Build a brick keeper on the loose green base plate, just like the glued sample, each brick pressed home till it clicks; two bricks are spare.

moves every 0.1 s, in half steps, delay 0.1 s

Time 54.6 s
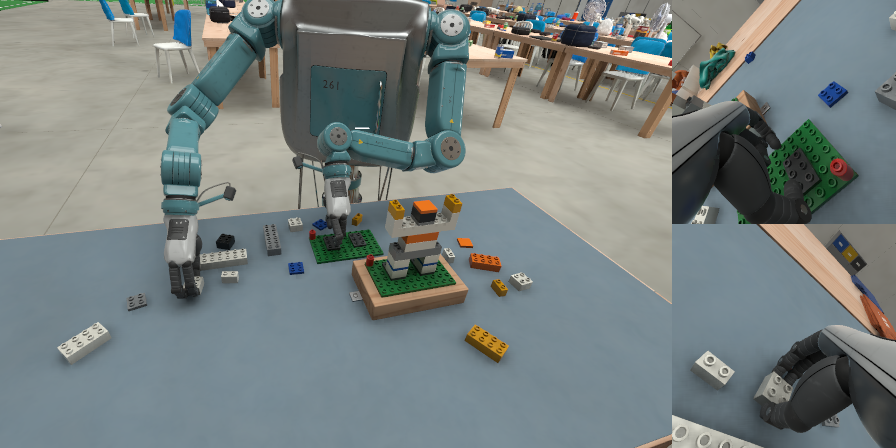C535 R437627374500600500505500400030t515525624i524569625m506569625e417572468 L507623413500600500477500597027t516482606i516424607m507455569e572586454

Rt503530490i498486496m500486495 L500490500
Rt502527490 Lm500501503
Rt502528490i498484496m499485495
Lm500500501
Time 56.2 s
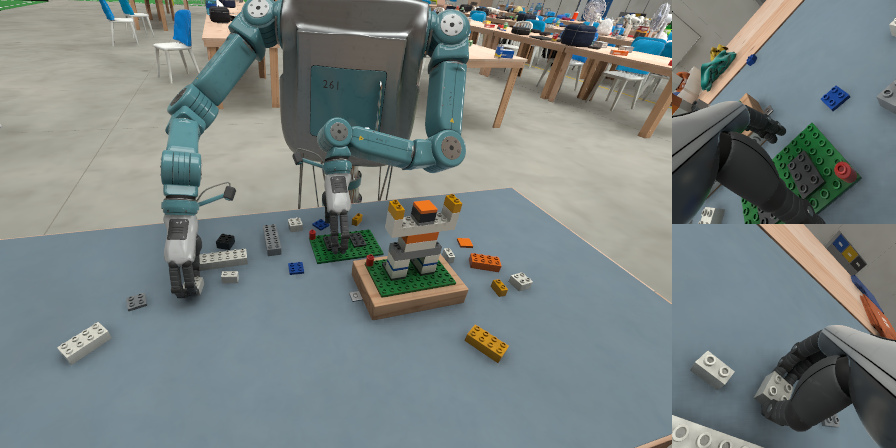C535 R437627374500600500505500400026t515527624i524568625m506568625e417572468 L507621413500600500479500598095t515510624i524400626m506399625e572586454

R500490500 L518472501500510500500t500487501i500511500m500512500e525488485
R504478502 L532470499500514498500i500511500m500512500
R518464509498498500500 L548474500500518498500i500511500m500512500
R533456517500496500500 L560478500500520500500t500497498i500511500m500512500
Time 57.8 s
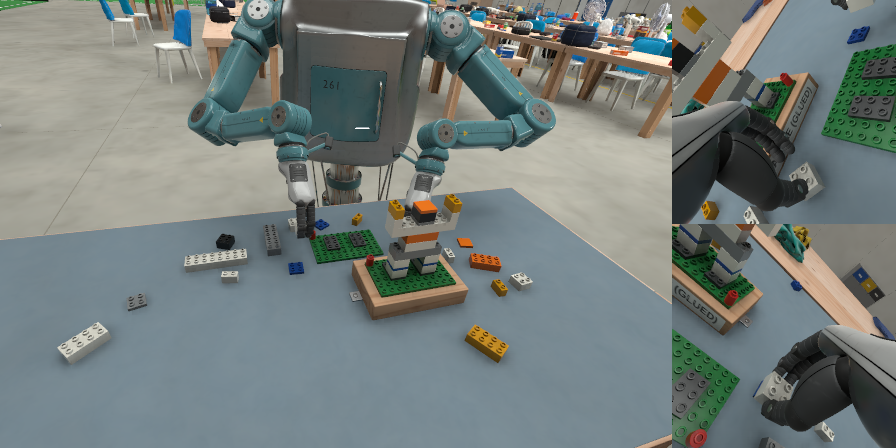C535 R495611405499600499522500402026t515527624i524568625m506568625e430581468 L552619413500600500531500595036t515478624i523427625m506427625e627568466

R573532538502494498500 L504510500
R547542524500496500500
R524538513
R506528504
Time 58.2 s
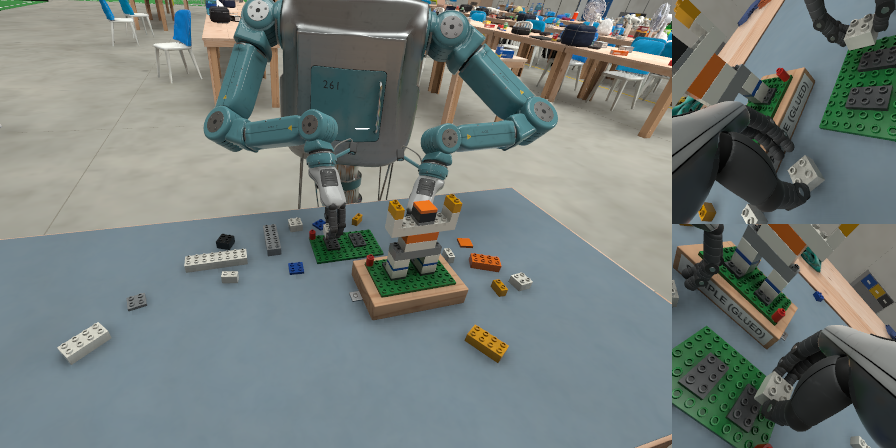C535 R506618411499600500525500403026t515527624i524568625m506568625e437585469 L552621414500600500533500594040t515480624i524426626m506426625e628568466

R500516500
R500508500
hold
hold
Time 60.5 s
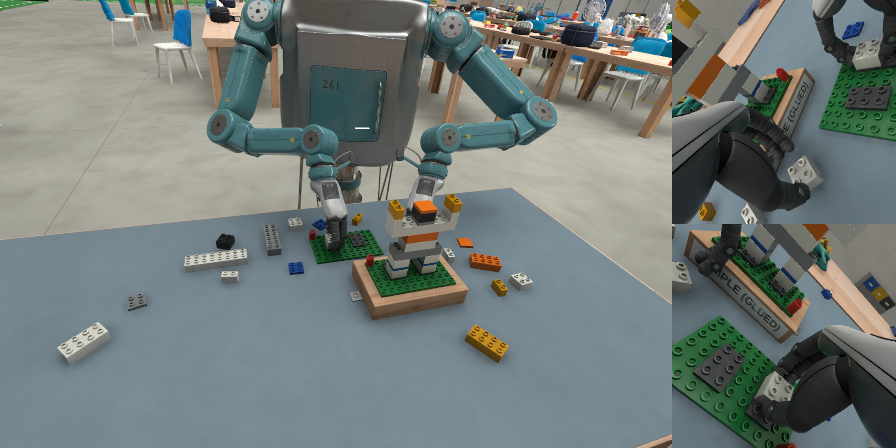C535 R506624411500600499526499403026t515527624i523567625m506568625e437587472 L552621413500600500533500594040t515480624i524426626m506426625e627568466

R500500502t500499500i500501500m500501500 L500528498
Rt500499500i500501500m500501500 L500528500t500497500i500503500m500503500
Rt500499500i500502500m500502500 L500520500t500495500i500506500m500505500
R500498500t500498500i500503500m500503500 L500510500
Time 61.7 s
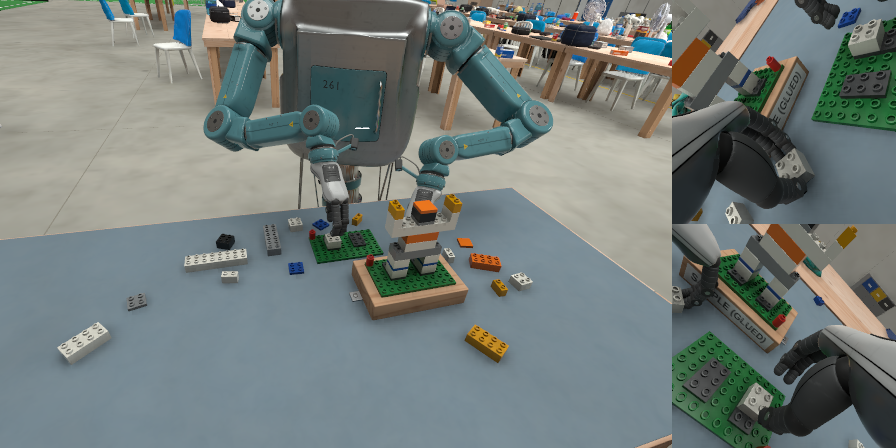C535 R506614411500600500526500404041t515519625i524575626m506574625e437583468 L552627413500600500533500594026t515474624i524433625m507433625e626570467

R500500500
Lm499514495
hold
Rt500497501i499504501m500496498
Rt500487502i497514502m499483488
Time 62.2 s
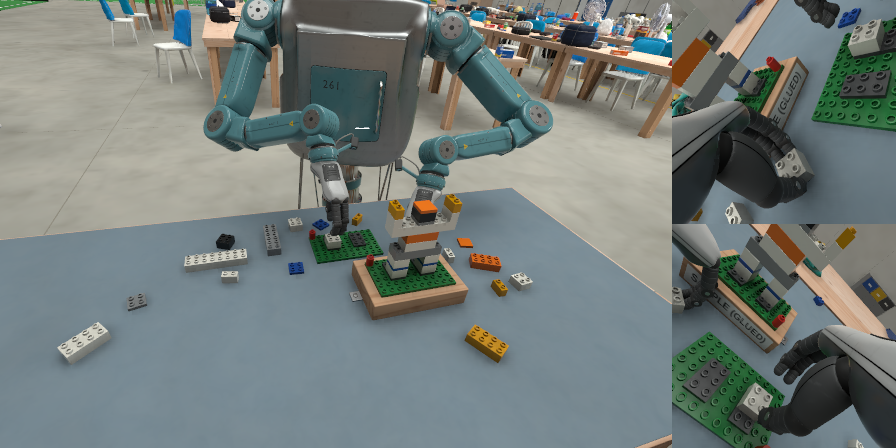C535 R506614411500600500526500404041t515519625i524575626m506574625e437583468 L552627413500600500533500594026t515474624i524433625m506433625e626570467

Rt501478500i496524500m499471468
Rt500474498i494523498m500475458
Rt500480497i494517496m501487463
Rm501497484
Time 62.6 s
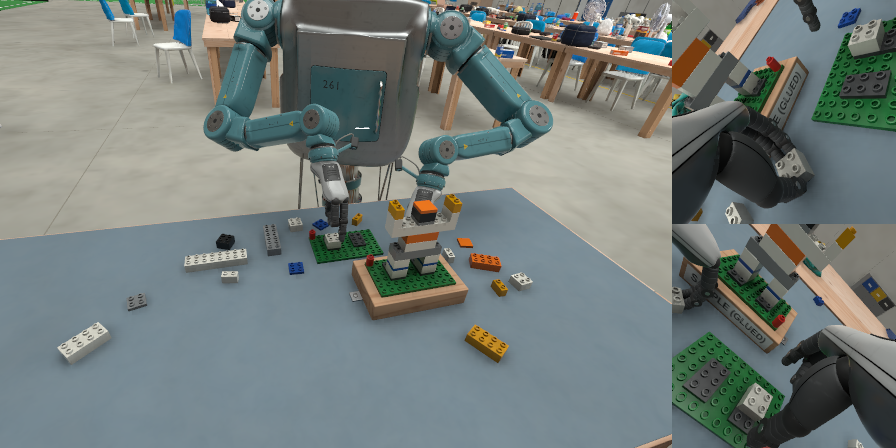C535 R506614411500600500526500404066t515492624i517602625m506544583e437583468 L552627413500600500533500594026t515474624i524433625m506433625e626570467

Rm500498493
Rm500500496
Rt501502501i500498501m500500496
R496500496500502500500t501508501i500492500 Lt504471489i498516495
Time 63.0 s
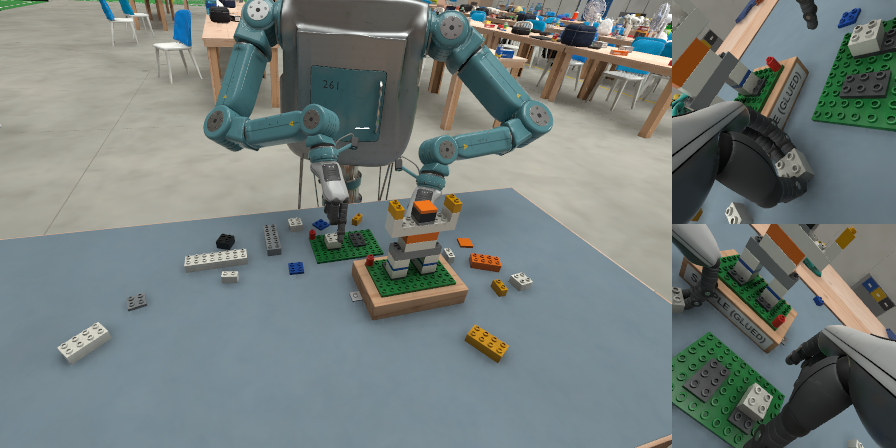C535 R506614411500600500526500404069t515488623i515602625m506543575e437583468 L552627413500600500533500594026t515474624i524433625m506433625e626570467

R492498490500504500500t500511501i500489500
R487496484500506500500t500513501i500489497
R483496479500506500500i500490489
R479494473500508500500i501488482
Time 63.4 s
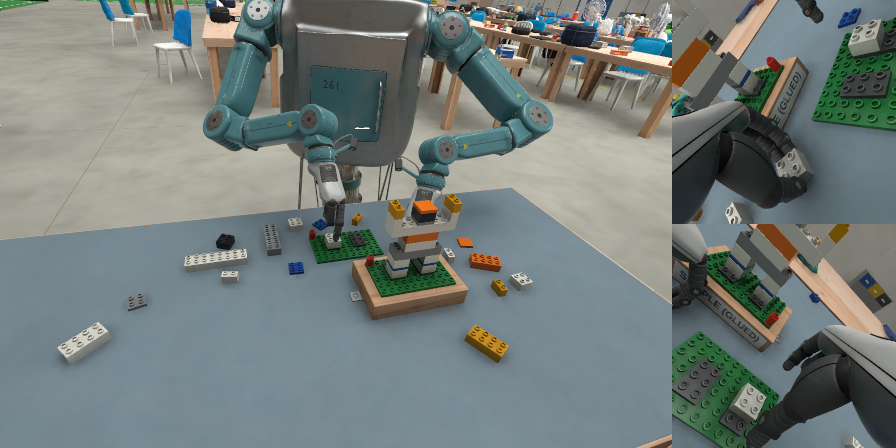C535 R504613408500600500523500403047t515503626i515586622m506543574e436583467 L552627413500600500533500594026t515474624i524433625m506433625e626570467

R477494469500510500500t500501497i501490485
R475494467500512500500t500504494i501490492
R475496469500512500500t500509487i501491498
R475496469500512500500t500511483i500495500 L500492500
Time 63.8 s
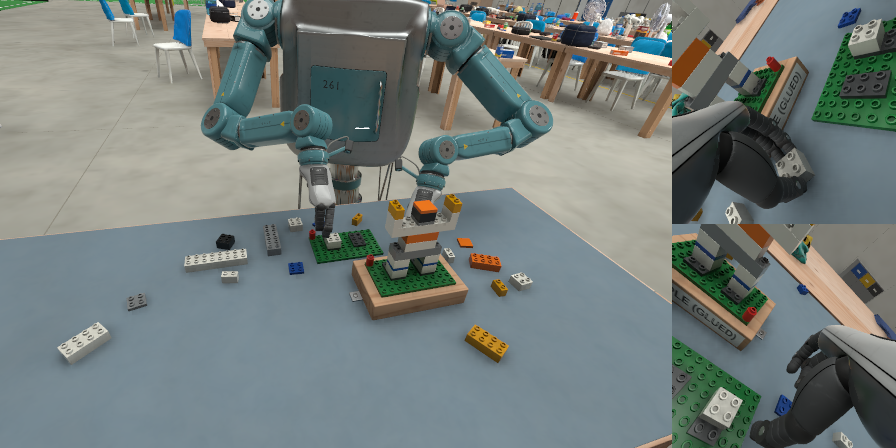C535 R499612401500600500515500401035t516508620i517573608m506543574e436581466 L552627413500600500533500594026t515474624i524433625m506433625e626570467

R475496467500512500500t500510486i500496500 L500482500500498500500
R475496467500512500500t501509493 L496472500500492500500
R475496469498512500500t501509498 L488466500500484500500
R473498469498512500500t500503499i501496498m500500499 L472460501500476500500
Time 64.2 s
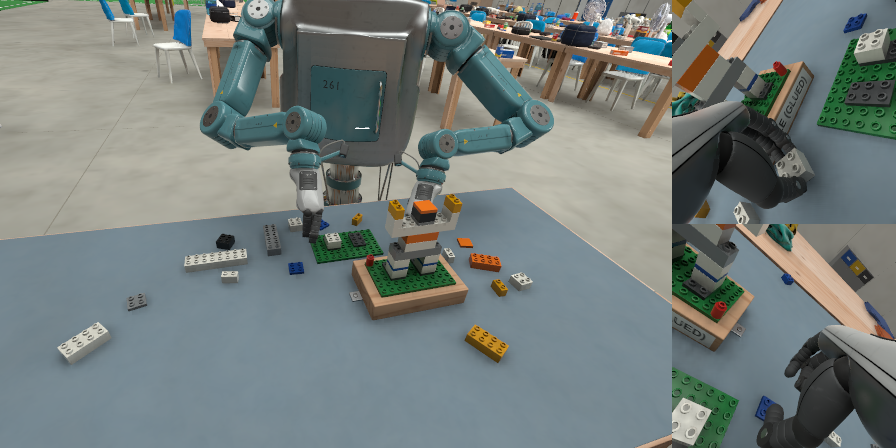C535 R493611395500600500506500400021t516521607i517569608m506543574e436580464 L551622413500600500527500596026t515474624i524433625m506433625e625570466

R473500469500512502500t500499500i500499500m500501500 L458460503500470500500
R473500467500512502500t500501500i500501500m500500501 L446470504500468500500
R475500467500510500500t500501500i500500501m500500501 L440480504500468500500e417538463
R475504469500510500500t501506498i501495498m500500498 L436488504500468500500e411534465
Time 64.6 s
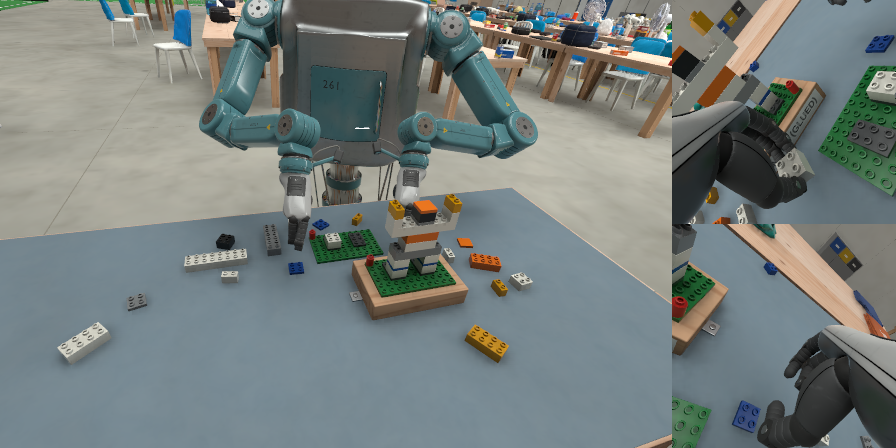C535 R488611388499600500497500400019t516523607i517569607m506544575e437578462 L541615414500600500505500600026t515474624i524433625m506433625e612578460

R475506469500512500500t501502500i500501500m500500499 L434492504500468500500
R479508473498510500500i500502500 L434498504500468498500
R485512481498508500500m500500501 L438506506500468498500
R492514490500506500500 L450514504500474500500
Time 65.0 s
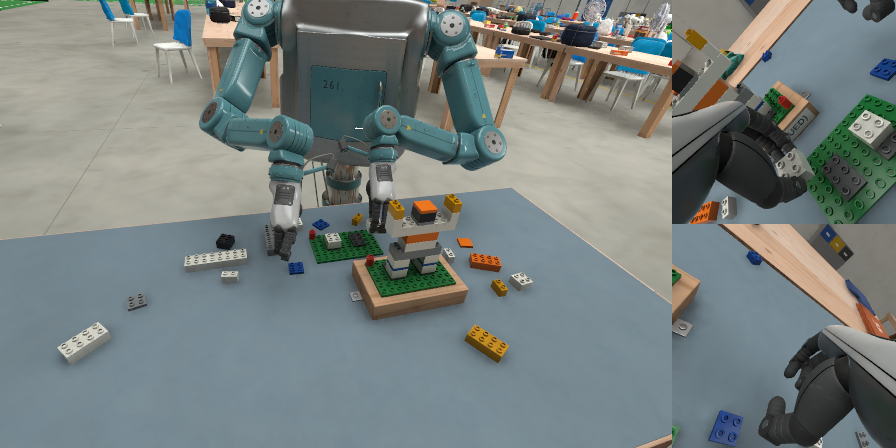C535 R483613382500600500490500400017t517525607i517569607m506544574e437577461 L527615415500600500481500598026t515474624i524433625m506433625e591584455

R496512496500504500500 L464520503500480500500t505471489m499514494
L482522501
L494520502
L500514500
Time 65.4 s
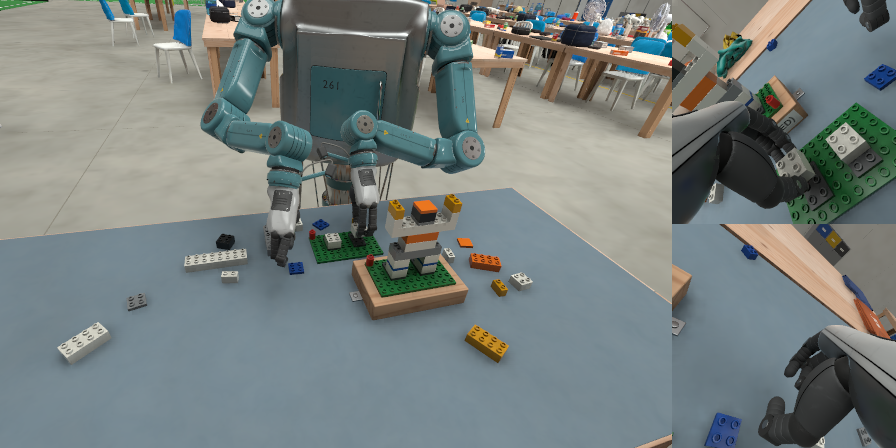C535 R483614382500600500488500401017t517525607i517569607m506544574e438577461 L522619415500600500472500596025t517474624i524433625m506433625e584587456

L502508500
hold
L500500500
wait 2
L500506500500502500500
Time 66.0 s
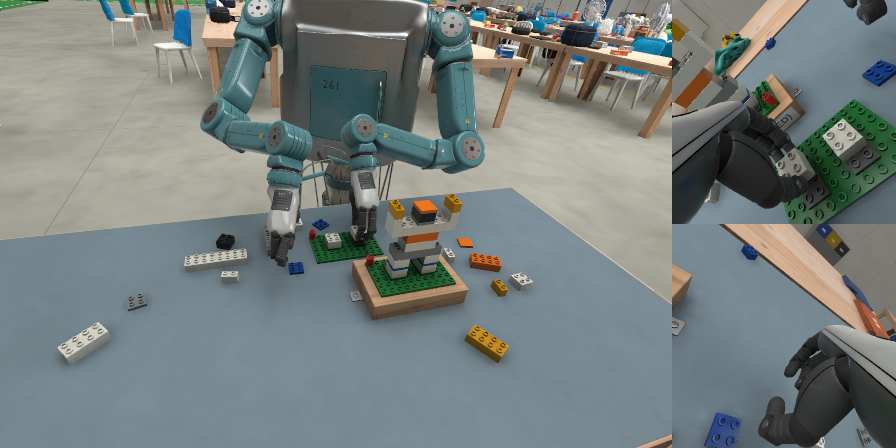C535 R483614382500600500488500401017t517525607i517569607m506544574e438577461 L522620415500600500472500596025t517474624i524433625m506433625e585587456

L502510500500504500500
L502512502500504500500
L502510502
L500510500500502500500t502471490i497516495
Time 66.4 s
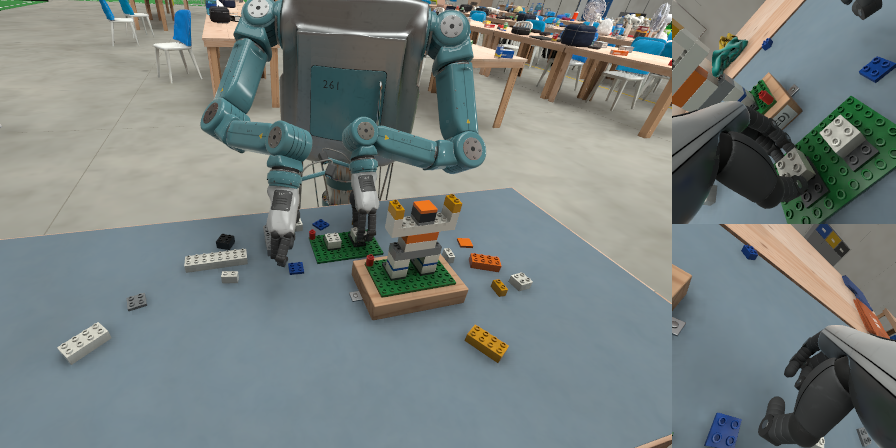C535 R483614382500600500488500401017t517525607i517569607m506544574e438577461 L522622415500600500474500597025t517474624i524433625m506433625e586587457

L500508500
L500508500
L500508500
L500514502e504498498
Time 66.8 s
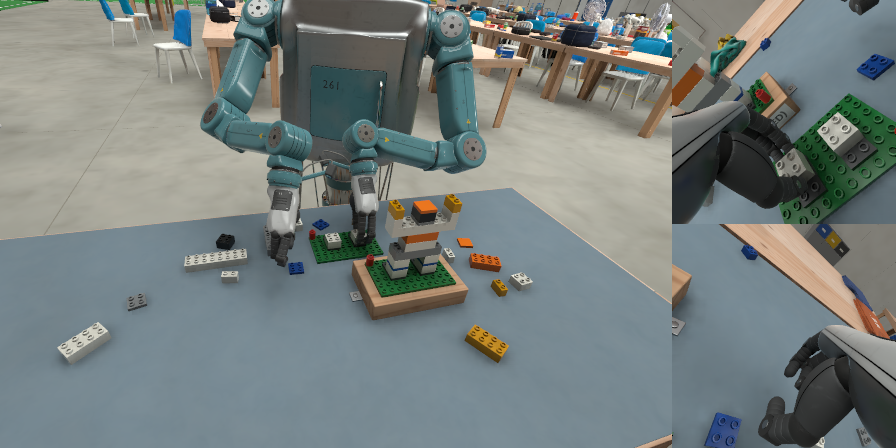C535 R483614382500600500488500401017t517525607i517569607m506544574e438577461 L522623415500600500475500597026t516474624i523433625m506433625e586587457

L500518502
L502522502
L502524502
L502524502
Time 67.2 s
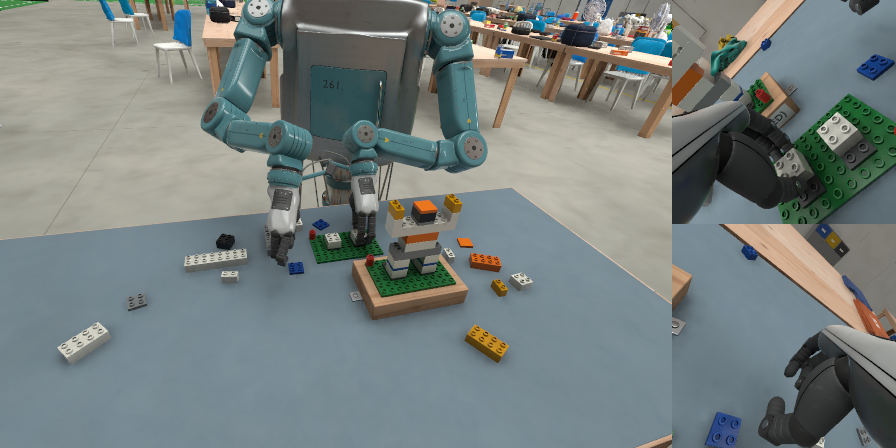C535 R483614382500600500488500401017t517525607i517569607m506544574e438577461 L522623415499600499475501597025t515474624i523433625m506434624e587587457

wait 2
L502510502
L502498502
L500498502
hold
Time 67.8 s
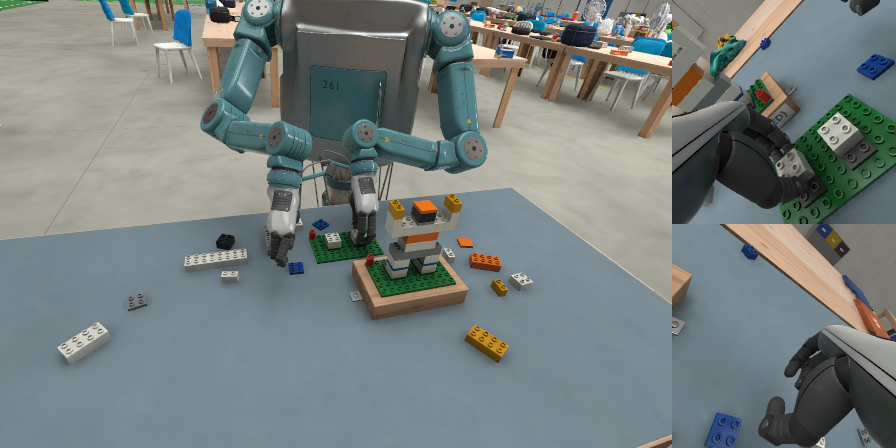C535 R483615381500600500488500401017t517525607i517569607m506544574e438577461 L522623415500600500475500597026t516474624i523433625m506433624e586587457

L498500502
L498502500
hold
L500502502
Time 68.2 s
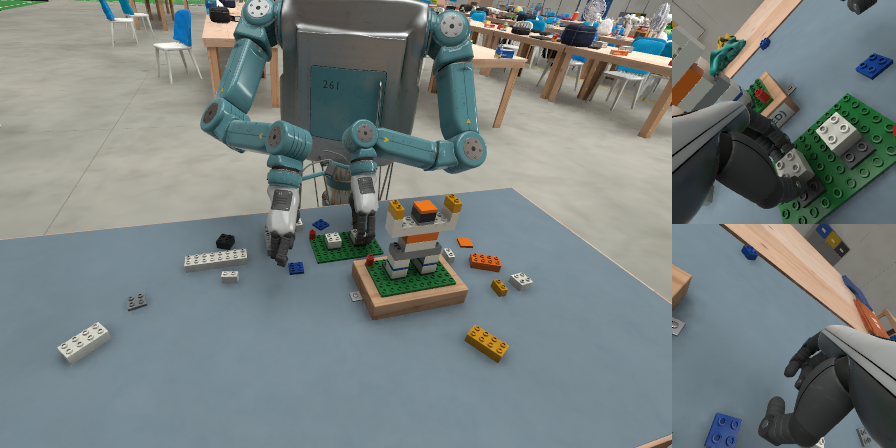C535 R483614382500600500488500401017t517525607i517569607m506544574e438577461 L522623416500600500475500597026t516474624i523433625m506433624e586587457

L498502500
hold
L500502498
L502502498
L504502500
L502502502
hold
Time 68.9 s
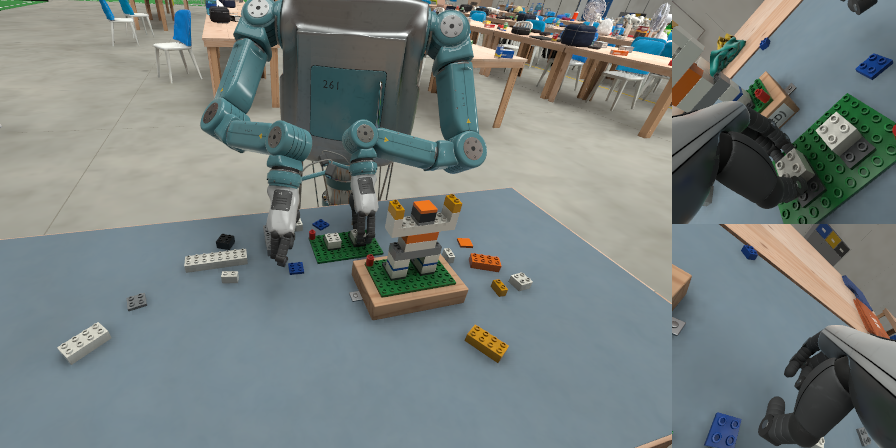C535 R483614382500600500488500401017t517525607i517569607m506544574e438577461 L522623415500600500475500597026t516474624i523433625m506433624e586587457

hold
L500506500
L500510500
L500514500
L500518500
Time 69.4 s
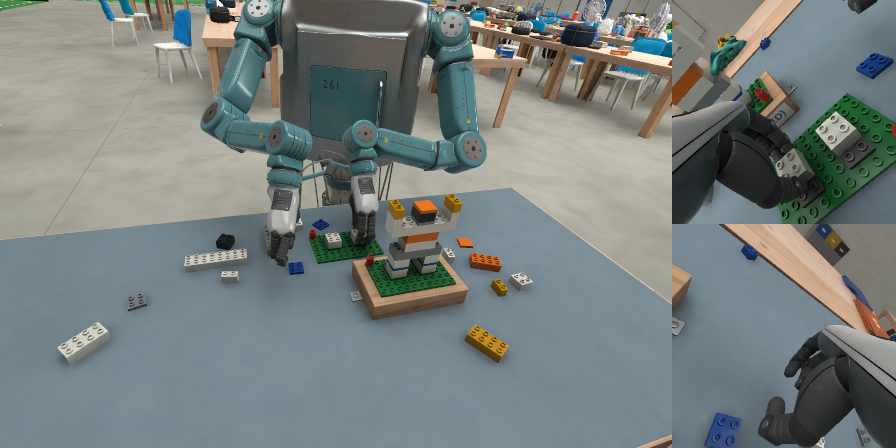C535 R483614382500600500488500401017t517525607i517569607m506544574e438577461 L522623416500600500475500597026t516474624i523433625m506434624e586587457

L500520500
L500520502
hold
hold
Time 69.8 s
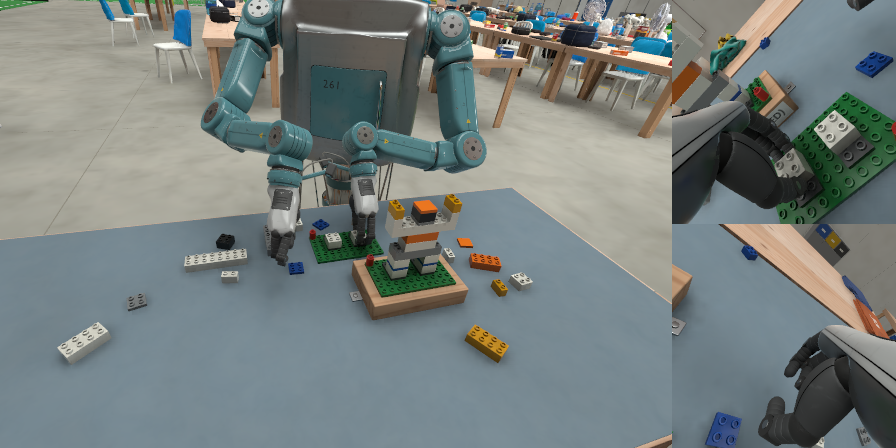C535 R483614382500600500488500401017t517525607i517569607m506544574e438577461 L522624416500600500475500597025t515474624i523433625m506434624e586587458

R500486496500498500500 L500510502t501485496i499508498m500506498
R500470496500494500500e490484488 L500502502t501500500i500501500m500501500
R498450490500492500500 L500500502t500501500i500499500m500499500
R499442482500490500500 Lt500501500i500499500m500499500
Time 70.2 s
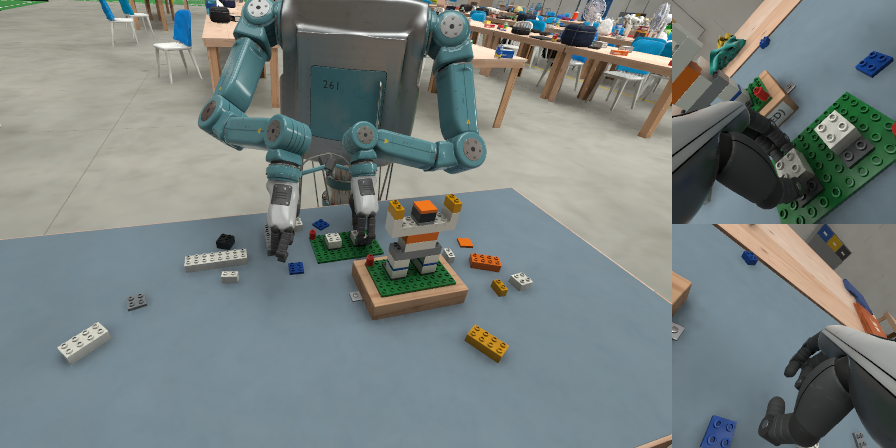C535 R483608381499600500492500400017t517525607i517569607m506544574e436574459 L522624416500600500475500597029t516476624i523432625m506433625e586587457

R499454462500486500500 L500500500t500501500i500498500m500498500
R500482450502484500500 L500498500t500502500i500497500m500498500
R503526476500482500500 L500490498t500506500i500494500m500493500
R507566518500482500500 L500478500i500495500m500494500
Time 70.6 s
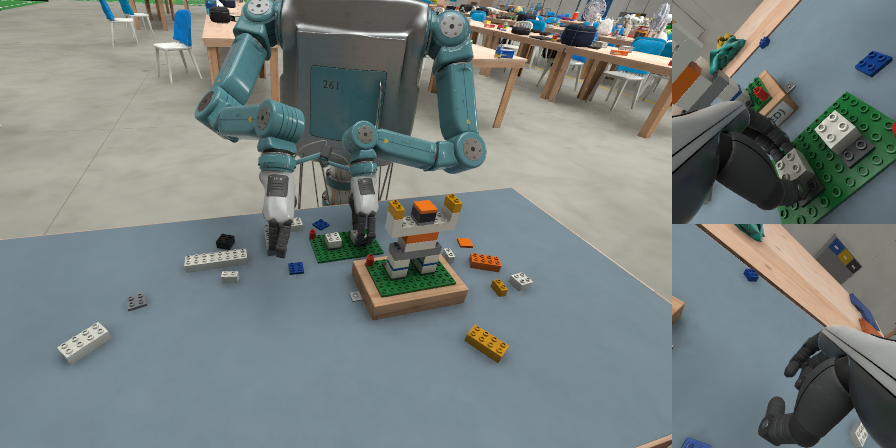C535 R483605373499600500503500400017t517525607i517569607m506544574e438569455 L522623416500600500475500597034t515478624i523429625m506429625e586587457

R510582552500482500500 L506460502t500503500m500497501
R512574564498484500500 L520450503
R512560564500486500500 L552452504500498500500e542482491
R510546556500488498500 L580458507500496500500m501500500e570480502
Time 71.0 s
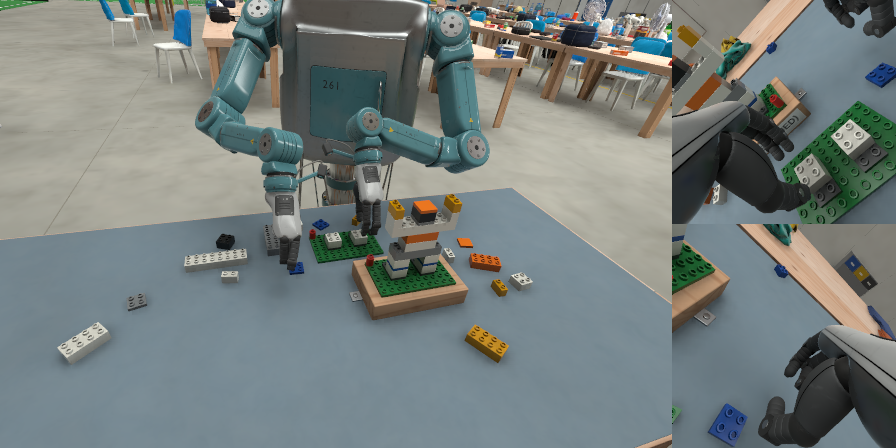C535 R485620386499600500515500401017t517525607i517569607m506544574e433579464 L527614416500600500475500597041t515481624i523425625m506426626e590585455

R507532538500492500500 L596468503500496500500e586478515
R503522524500494500500 L600480499e591476523
R502512510 L602486491500496498500e593470527
L603492485e591464533
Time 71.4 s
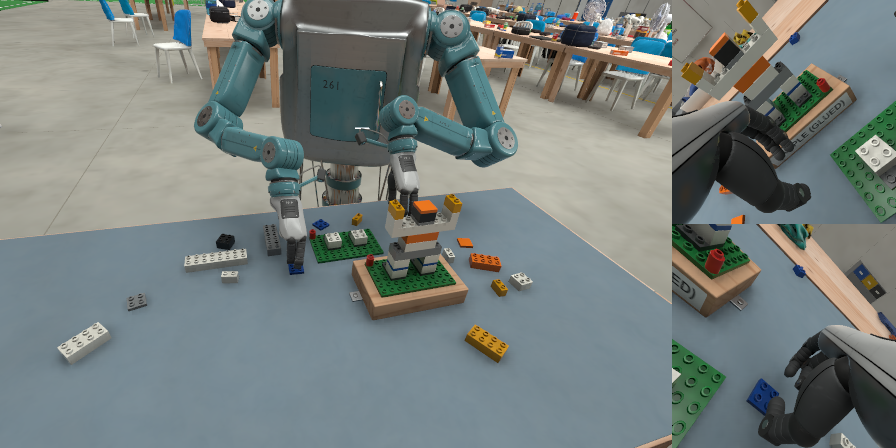C535 R486625391500600499520499402017t517525607i517569607m506544574e431582468 L548609416500600500472500596041t515481624i523425625m507426625e610580460

L601494479500496500500e589456537
L601498475500496500500i501500500e585450539
L599500469500496500500
L597502465500496500500
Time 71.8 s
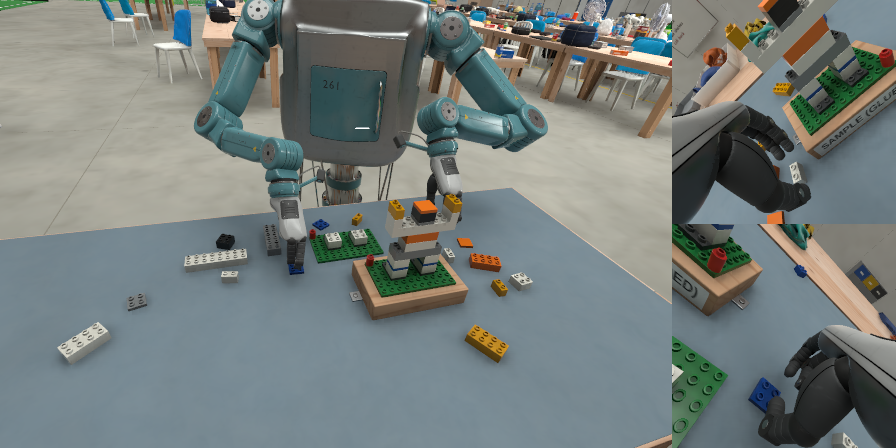C535 R486625391500600499520499402017t517525607i517569607m506544574e431582468 L570608411500600500470500595041t515481624i524426625m507426625e627569468

L595504459500496500500
L594506455500496500500
L590510449500496500500
L588516445
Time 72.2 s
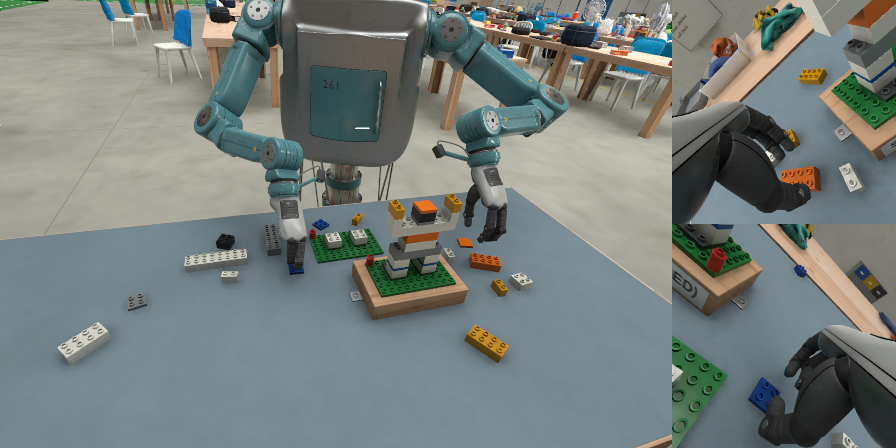C535 R486625391500600499520499402017t517525607i517569607m506544574e431582468 L590609402500600500467500594041t515481624i524426625m507426625e637560474

L582522441500496500500
L576526440
L560532448498496500500
L543536459
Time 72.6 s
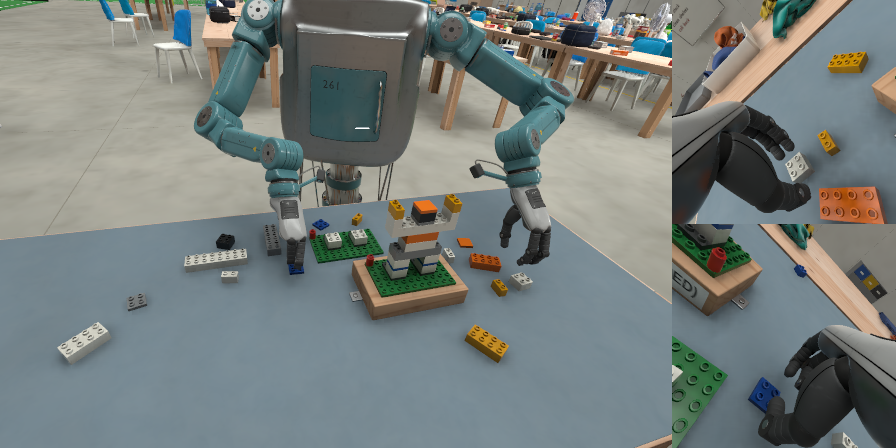C535 R486625391500600499520499402017t517525607i517569607m506544574e431582468 L606615390499600501465499594041t515481624i524426625m507426625e637558474

L523532475498498498500e490510490
L510526488
L502516496
hold
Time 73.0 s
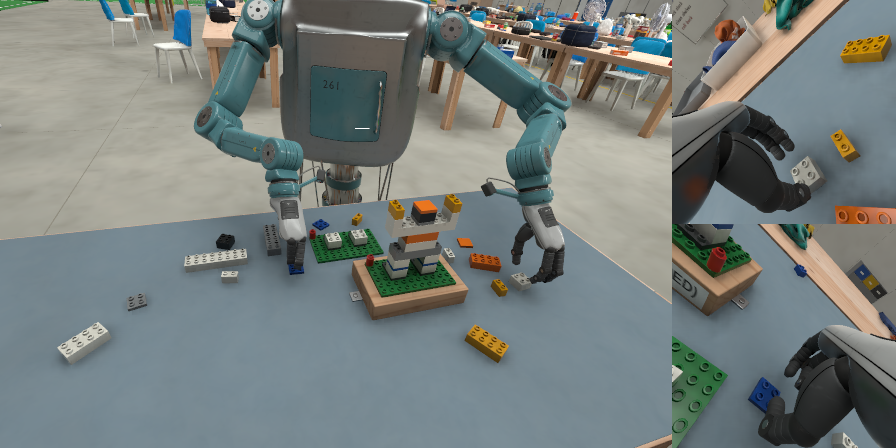C535 R486625391500600499520499402017t517525607i517569607m506544574e431582468 L609620386500600500464500593041t515481624i524426625m507426625e636560473

hold
hold
R500510498
R500520498
R500528498
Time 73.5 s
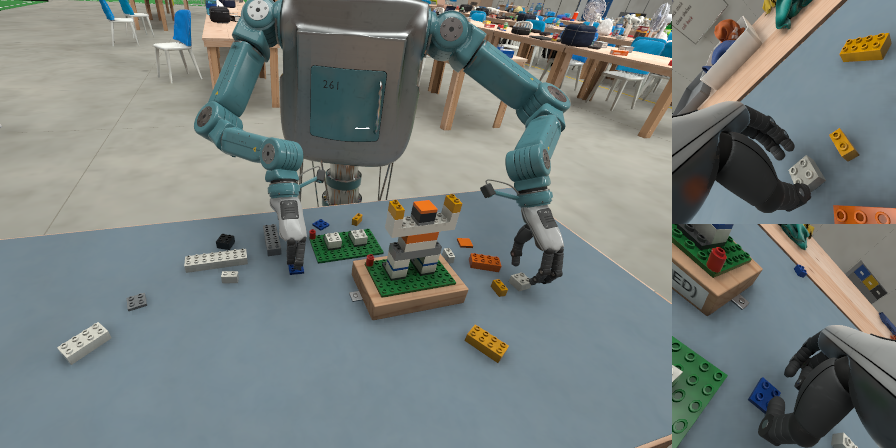C535 R486626391500600499520499402017t517525607i517569607m506544574e431582469 L609621386500600500464500593041t515481624i524426625m507426625e636560473

R502528500t500503500i500498501
R500522500t500505500i500496501
R500512500500500500500i500495501
Ri500495500
